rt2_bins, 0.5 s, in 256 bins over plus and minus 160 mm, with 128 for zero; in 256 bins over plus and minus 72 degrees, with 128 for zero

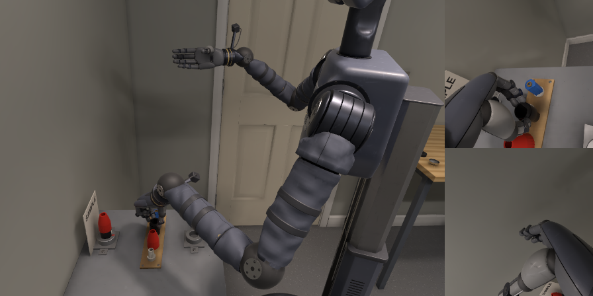R 542 -177 517, 27 95 17, 95 -23 -20, 96, tips 15 -12 123, 21 106 124, 4 106 125, -13 107 122, -28 104 102. L 523 148 59, 0 0 -100, -89 45 0, 27, tips 15 -25 124, 24 -66 125, 6 -68 125, -10 -40 66, -22 -39 60. Base. Camera 144 831 741, 22 -85 -47, -96 -28 6

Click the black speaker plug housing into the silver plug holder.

0 128 128 128 128 128 128 0 128 128 128 128 128 128 128 128 128 128 128 128 128 128 128 128 128 128 128 128 128 234 129 110 123 127 136 125 128 135 125 128 128 126 129 128 126 128 128 128
